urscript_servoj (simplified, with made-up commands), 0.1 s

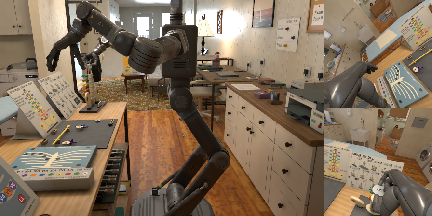R joints 54 56 -21 54 83 -75 -4, 534 -515 1074, 6 47 -88, 99 -11 1, 15, tips 17 26 106, 18 67 108, 7 44 66, -10 42 59, -22 40 53. L joints 71 70 -46 114 70 -91 37, 418 346 1170, -1 4 -100, -100 0 1, 96, tips 15 12 123, 21 -106 124, 4 -106 125, -13 -107 122, -28 -104 102. Torso joints 367. Base. Camera 89 1409 1297, -3 -96 -27, -100 4 -2
right: servoj([0.9499, 0.9849, -0.3654, 0.9438, 1.4417, -1.3059, -0.0684])
right: rq_move(216)
right: set_thumb([0.017, 0.026, 0.106])
right: set_index([0.018, 0.067, 0.108])
right: set_middle([0.007, 0.044, 0.066])
right: set_ring([-0.010, 0.042, 0.059])
right: set_little([-0.022, 0.040, 0.053])
left: servoj([1.2422, 1.2142, -0.7967, 1.9960, 1.2282, -1.5861, 0.6394])
left: rq_move(0)
left: set_thumb([0.015, 0.012, 0.123])
left: set_index([0.021, -0.106, 0.124])
left: set_middle([0.004, -0.106, 0.125])
left: set_ring([-0.013, -0.107, 0.122])
left: set_little([-0.028, -0.104, 0.102])
set_torso([0.367])
set_base([0.000, 0.000, 0.0000])

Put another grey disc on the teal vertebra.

right: servoj([0.8972, 0.9805, -0.3523, 0.9495, 1.4529, -1.2715, -0.0847])
right: rq_move(225)
right: set_thumb([0.017, 0.027, 0.106])
right: set_index([0.018, 0.062, 0.106])
right: set_middle([0.007, 0.045, 0.065])
right: set_ring([-0.010, 0.042, 0.058])
right: set_little([-0.021, 0.040, 0.054])
set_base([0.000, 0.000, -0.0001])
